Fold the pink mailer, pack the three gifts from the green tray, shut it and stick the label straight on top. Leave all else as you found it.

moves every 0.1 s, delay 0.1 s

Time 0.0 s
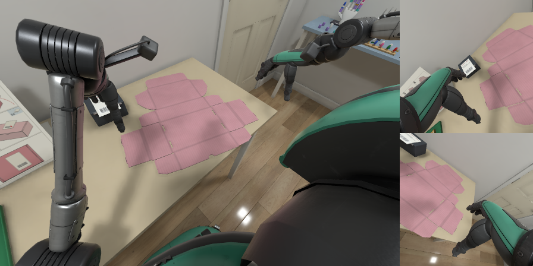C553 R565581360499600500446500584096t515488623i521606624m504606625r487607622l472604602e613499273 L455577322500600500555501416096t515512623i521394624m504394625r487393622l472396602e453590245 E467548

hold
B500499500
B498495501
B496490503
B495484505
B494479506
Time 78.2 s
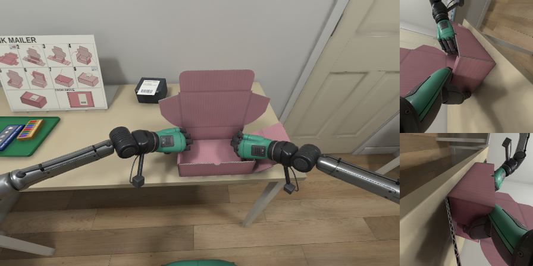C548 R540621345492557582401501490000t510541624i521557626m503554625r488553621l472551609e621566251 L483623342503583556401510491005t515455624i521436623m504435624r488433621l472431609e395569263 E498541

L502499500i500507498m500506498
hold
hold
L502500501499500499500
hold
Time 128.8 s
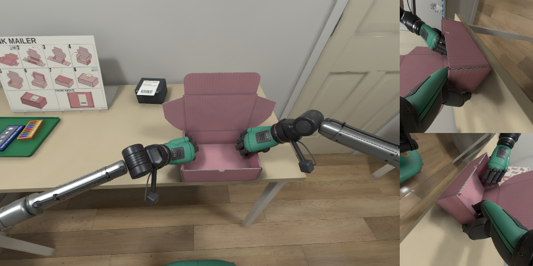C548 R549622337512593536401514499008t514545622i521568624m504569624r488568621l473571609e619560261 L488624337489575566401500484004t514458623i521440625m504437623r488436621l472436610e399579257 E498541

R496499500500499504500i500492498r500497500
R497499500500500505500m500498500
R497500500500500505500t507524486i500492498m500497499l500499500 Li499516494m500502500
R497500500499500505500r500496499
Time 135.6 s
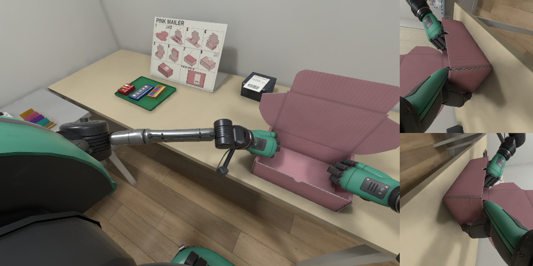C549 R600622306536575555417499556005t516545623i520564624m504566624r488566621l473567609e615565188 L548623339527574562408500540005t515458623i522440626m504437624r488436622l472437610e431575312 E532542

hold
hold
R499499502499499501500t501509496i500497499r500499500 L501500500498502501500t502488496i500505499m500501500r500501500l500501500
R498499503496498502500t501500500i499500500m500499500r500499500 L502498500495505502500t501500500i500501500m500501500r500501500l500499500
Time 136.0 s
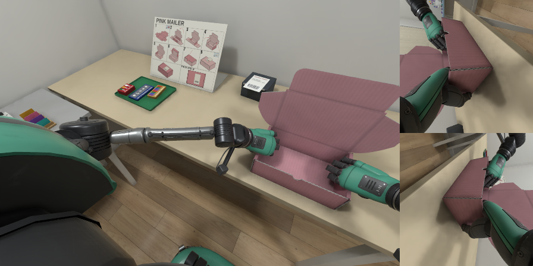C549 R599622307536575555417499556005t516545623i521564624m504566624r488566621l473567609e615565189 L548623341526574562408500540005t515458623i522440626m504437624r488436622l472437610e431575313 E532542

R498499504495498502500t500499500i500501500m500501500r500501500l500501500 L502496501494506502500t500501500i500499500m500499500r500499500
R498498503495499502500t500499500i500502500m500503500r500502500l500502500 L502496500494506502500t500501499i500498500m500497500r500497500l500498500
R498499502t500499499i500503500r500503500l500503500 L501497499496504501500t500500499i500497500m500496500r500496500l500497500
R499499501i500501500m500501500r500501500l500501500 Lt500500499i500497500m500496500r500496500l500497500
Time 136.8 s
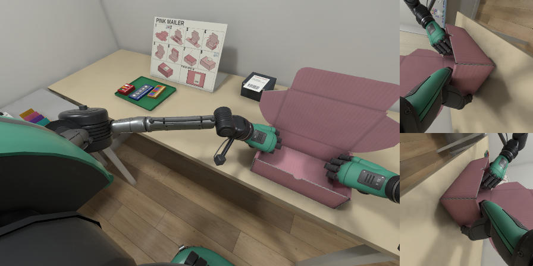C549 R599622308533580550416501554011t516540624i521565624m504566624r488566621l473567609e615565192 L548622341529580553412500548015t515464624i522435626m504434624r488433622l473432610e432570317 E532542

Rt500503499i500496500m500496500 Lm500504500
Ri500496500 Lm500503500
Rt500504499i500496499 L500499499
L499499498
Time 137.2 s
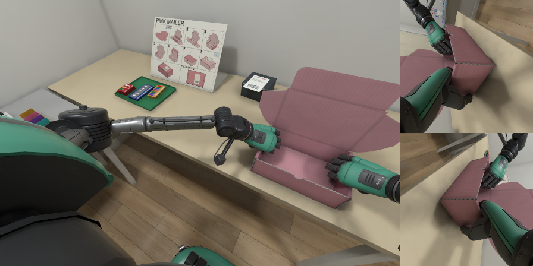C549 R599622308533580550416501554007t516540624i521562625m504563624r488564621l473567609e615565192 L548622341529580553412500548012t515464623i522435626m504438624r488435622l473432610e432570317 E532542

Rt500505499i500497499
Rt500505498i500497499 Lt500498500
Rt500506498m500499499
hold
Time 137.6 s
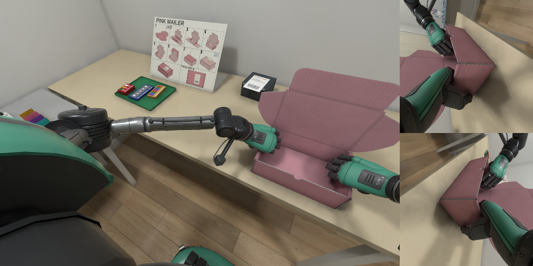C549 R599622308533580550416501554007t516540624i521561624m504562624r488564621l473567609e615565192 L548622340529580553412500548012t515464623i522435626m504438624r488435622l473432610e432570316 E532542

Lt500498499
Rt500506498i500496499
Rt500507498m500498500 Lt500498499
hold
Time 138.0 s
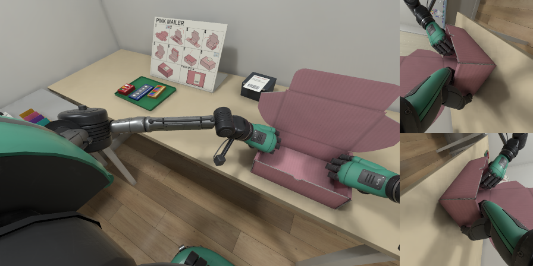C549 R599622308533580550416501554006t515540624i521561624m504562624r488564621l473567609e615565192 L548622340529580553412500548012t515463623i522435626m504438624r488435622l473432610e432570316 E532542

hold
Ri500496498
Rt501508497
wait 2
Ri500495498
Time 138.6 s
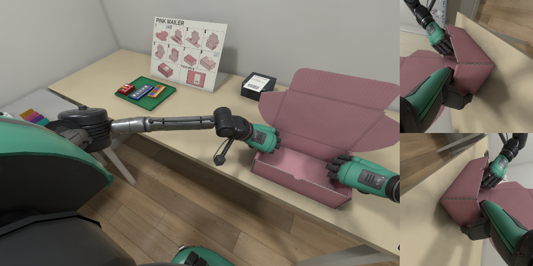C549 R599622308533580550416501554006t516540624i521560624m504562624r488564621l473567609e615565192 L548622340529580553412500548012t515463623i522435626m504438624r488435622l473432610e432570316 E532542

Rt500508497
Ri499495499
Rt500509497m500498499
hold
Lt500498500
hold
Rt501510496i500494498
hold
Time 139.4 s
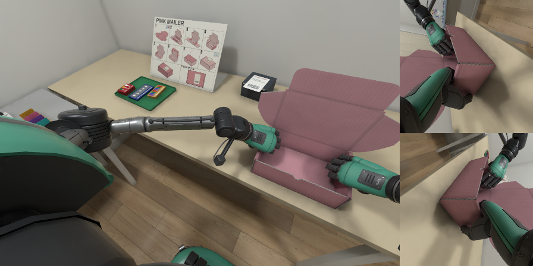C549 R599622308533580550416501554006t515540624i520561624m504562624r488564621l473567609e615565192 L548622340529580553412500548012t515463624i522435626m504438624r488435622l473432610e432569316 E532542

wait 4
Rt501511496 Lt500497499
hold
Rm500498499
Rt502511496i500493498
hold
Lt499498499
Rt501512496i500493497
hold
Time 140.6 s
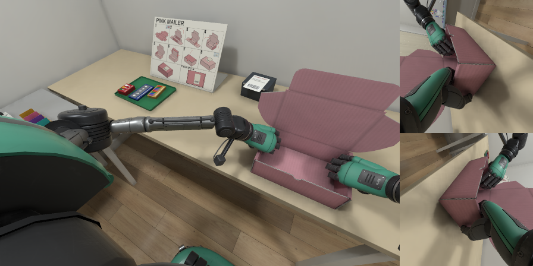C549 R599622308533580550416501554005t516540623i521560624m504562624r488564621l473567609e615565192 L548622340529580553412500548011t515463624i522435626m504438624r488435622l473432610e432570316 E532542

hold
Lt500498499
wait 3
Lt501497500
Ri499493497
hold
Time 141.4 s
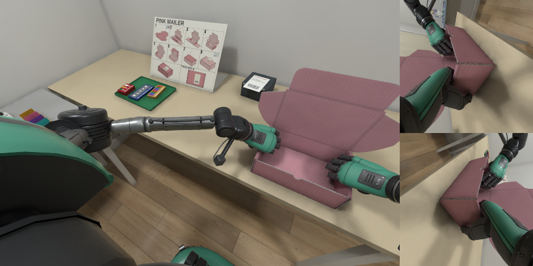C549 R599622308533580550416501554005t516541624i521560624m504562624r488564621l473567609e615565192 L548622340529580553412500548012t515463623i522435626m504438624r488435622l473432610e432570316 E532542

hold
Ri499492498
Lt500497499
hold
hold
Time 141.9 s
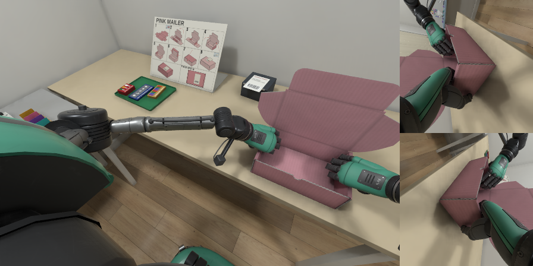C549 R599622308533580550416501554005t515541624i520560624m504562624r488564621l473567609e615565192 L548622340529580553412500548011t515463624i522435626m504438624r488435622l473432610e432569316 E532542

hold
Rt501513495
hold
Ri500492497
hold
Rt502513495 Lt500498499
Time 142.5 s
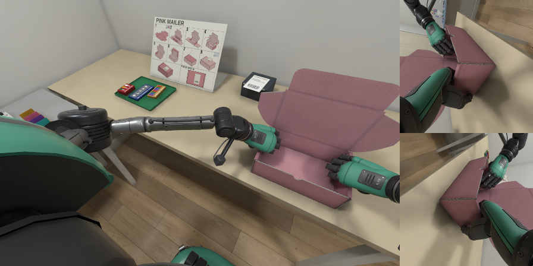C549 R599622308533580550416501554005t515541624i520560624m504562624r488564621l473567609e615565192 L548622340529580553412500548011t515463624i522435626m504438624r488435622l473432610e432570316 E532542

Ri501492497 Lt500498498
hold
hold
Lt500497499
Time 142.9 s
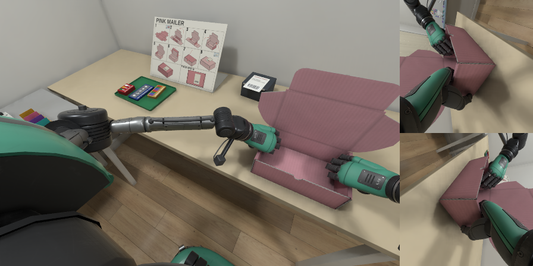C549 R599622308533580550416501554005t516541624i522560624m504562624r488564621l473567609e615565192 L548622340529580553412500548012t515463623i522435626m504438624r488435622l473432610e432570316 E532542

Ri499492497
hold
hold
Lt500497500
hold
Lt500496500
hold
Ri499491497
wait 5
Lt500497498
hold
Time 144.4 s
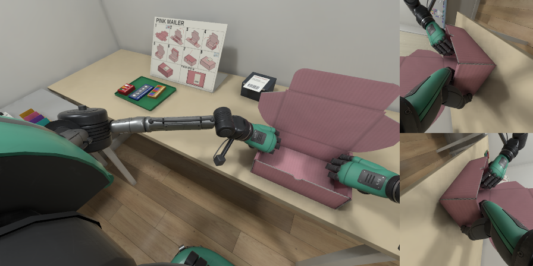C549 R599622308533580550416501554005t516541624i521560624m504562624r488564621l473567609e615565192 L548622340529580553412500548011t515463624i522435626m504438624r488435622l473432610e432570316 E532542

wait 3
Rm500497500
hold
hold
Rt501513495
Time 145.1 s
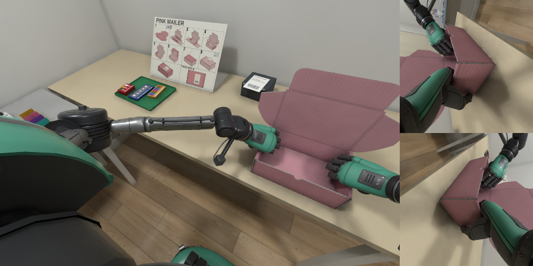C549 R599622308533580550416501554005t516541624i521560624m504561625r488564621l473567609e615565192 L548622340529580553412500548011t516463623i522435626m504438624r488435622l473432610e432570316 E532542

hold
Rm501498499 Lt499497500
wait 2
Rm500498499 Lt500497499
hold
Rt502514495
Rm499498499
hold
Lt501497499
Rm500498498
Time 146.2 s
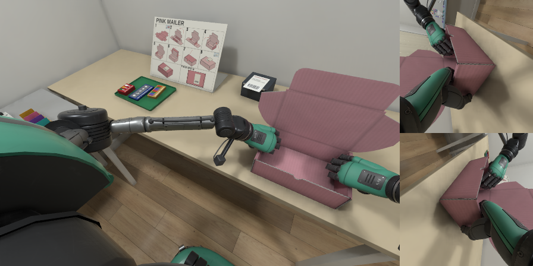C549 R599622308533580550416501554005t516541624i521560624m504562624r488564621l473567609e615565192 L548622340529580553412500548011t515463623i522435626m504438624r488435622l473432610e432570316 E532542

hold
hold
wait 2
Rm500498500
hold
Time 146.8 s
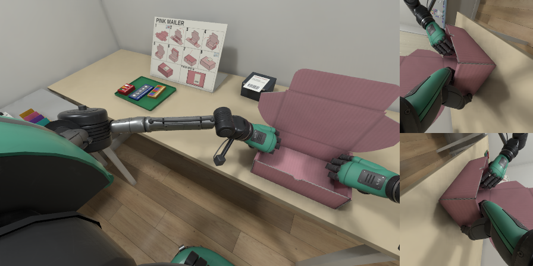C549 R599622308533580550416501554005t516541624i521560624m504562623r488564621l473567609e615565192 L548622340529580553412500548011t515463623i522435626m504438624r488435622l473432610e432570316 E532542

hold
Rt503513495m501498499
hold
hold
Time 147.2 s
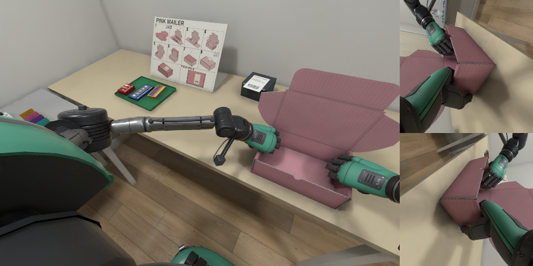C549 R599622308533580550416501554005t516541624i521560624m505562624r488564621l473567609e615565192 L548622340529580553412500548011t516463623i522435626m504438624r488435622l473432610e432570316 E532542

hold
hold
hold
hold
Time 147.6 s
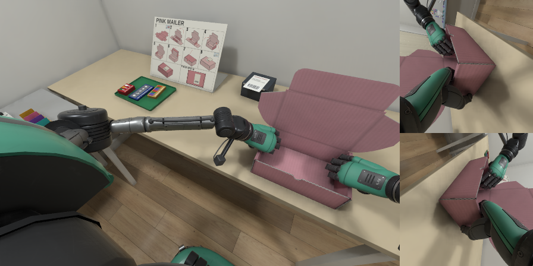C549 R599622308533580550416501554005t516541624i521560624m505562624r488564621l473567609e615565192 L548622340529580553412500548011t516463623i522435626m504438624r488435622l473432610e432570316 E532542

Rm499498499
Rm499498500
Lt500497499
hold
Ri500491496
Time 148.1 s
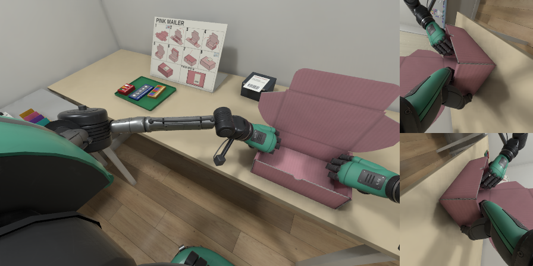C549 R599622308533580550416501554005t516541624i521560624m504562624r488564621l473567609e615565192 L548622340529580553412500548011t515463623i522435626m504438624r488435622l473432610e432570316 E532542

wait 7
Ri499490497m501498499 Lt499498499
hold
hold
Lt500497499
hold
hold
Rm499498499
hold
Lt501497499
hold
hold
hold
hold
hold
Rm501499499
hold
hold
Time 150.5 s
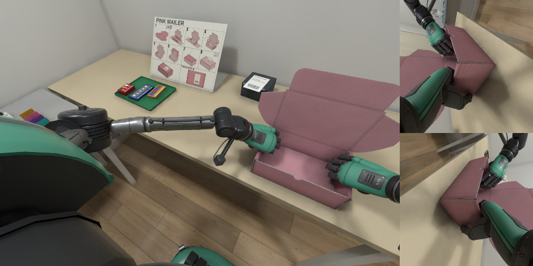C549 R599622308533580550416501554005t516541624i521560624m504562624r488564621l473567609e615565192 L548622340529580553412500548011t515463623i522435626m504438624r488435622l473432610e432570316 E532542

hold
hold
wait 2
Rm499498500
hold
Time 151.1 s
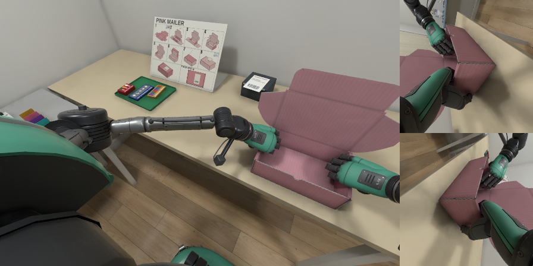C549 R599622308533580550416501554005t516541624i521560624m505562624r488564621l473567609e615565192 L548622340529580553412500548011t516463623i522435626m504438624r488435622l473432610e432570316 E532542

hold
Lt500497500
Ri499491496
hold
hold
hold
Rm501498499
Lt500497499
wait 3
Ri500490497
Lt500497498
hold
Rt503514495
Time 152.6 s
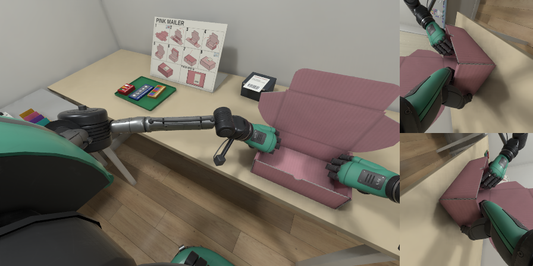C549 R599622308533580550416501554005t516541624i520560624m505562624r488564621l473567609e615565192 L548622340529580553412500548011t515463623i522435626m504438624r488435622l473432610e432570316 E532542

Rm499498499
hold
Ri500491496
hold
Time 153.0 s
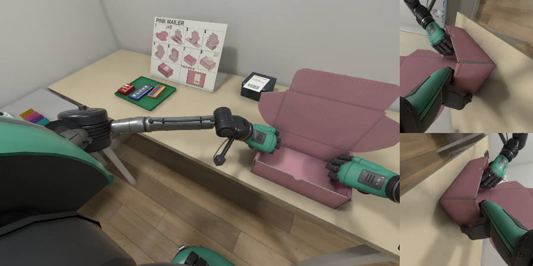C549 R599622308533580550416501554005t516540624i520560624m504562624r488564621l473567609e615565192 L548622340529580553412500548011t515463623i522435626m504438624r488435622l473432610e432570316 E532542

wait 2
Lt500497500
Rm501499500
Ri500490497
hold
Rm500498499
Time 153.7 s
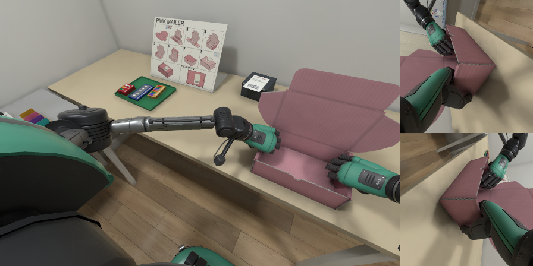C549 R599622308533580550416501554005t517541624i522560624m505562624r488564621l473567609e615565192 L548622340529580553412500548011t515463624i522435626m504438624r488435622l473432610e432570316 E532542

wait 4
Ri498490496
hold
hold
Rt502513494
hold
Lt500497499
Rt503513495
Lt500497498
Rt503514495
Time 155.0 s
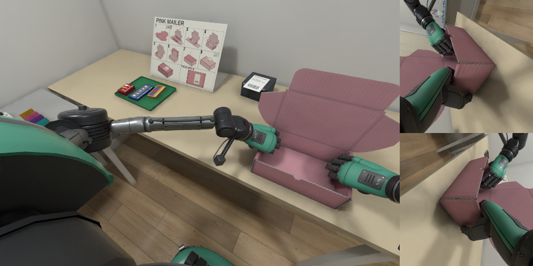C549 R599622308533580550416501554005t516540623i520560624m505562624r488564621l473567609e615565192 L548622340529580553412500548011t515463623i522435626m504438624r488435622l473432610e432570316 E532542

hold
Ri500491497
hold
Rt503514495
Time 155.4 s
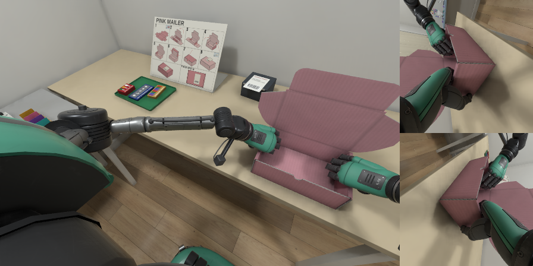C549 R599622308533580550416501554005t516540624i520560624m505562624r488564621l473567609e615565192 L548622340529580553412500548011t515463623i522435626m504438624r488435622l473432610e432570316 E532542

Ri500491497
Lt499497500
hold
Rt503514495
